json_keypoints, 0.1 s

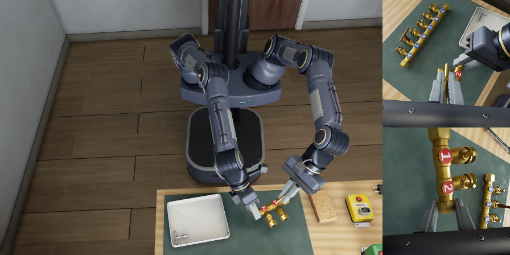R 732 74 888, 36 42 -83, 79 33 51, 28. L 732 147 1015, 37 -44 -82, -81 -58 -6, 6. Camera 1146 -65 1941, -58 -7 -81, -6 100 -4
{"right": {"points": [688.9, 23.5, 988.1, 713.6, 66.0, 876.0, 751.4, 81.5, 900.3]}, "left": {"points": [687.7, 198.9, 1113.5, 721.4, 139.1, 1014.2, 742.3, 154.0, 1015.7]}}

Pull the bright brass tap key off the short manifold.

{"right": {"points": [695.9, 29.9, 961.7, 730.9, 71.4, 854.3, 745.5, 80.6, 864.4]}, "left": {"points": [687.6, 199.0, 1113.5, 723.5, 140.7, 1014.4, 740.1, 152.5, 1015.6]}}
